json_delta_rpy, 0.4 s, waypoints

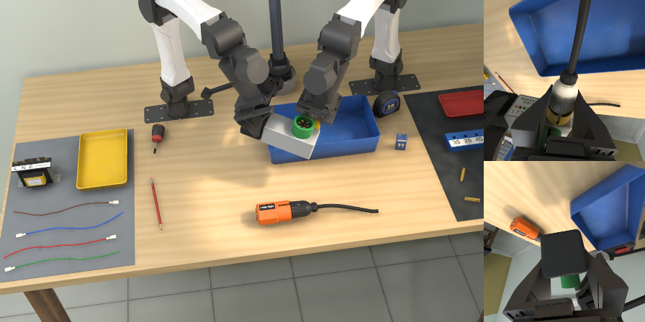R 324 -101 174, 21 46 -86, -92 40 -1, 57. L 298 40 152, 8 -32 -95, 45 86 -25, 41. Camera 1383 -205 1250, -66 4 -75, 12 99 -6

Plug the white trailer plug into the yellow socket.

{"right": {"position": {"x": -3.9, "y": 1.1, "z": 0.2}, "rotation": {"roll": 0.2, "pitch": 1.7, "yaw": -1.5}, "grip": 0.61}, "left": {"position": {"x": 0.9, "y": 3.4, "z": 0.4}, "rotation": {"roll": -0.6, "pitch": -0.4, "yaw": -4.0}, "grip": 0.41}}
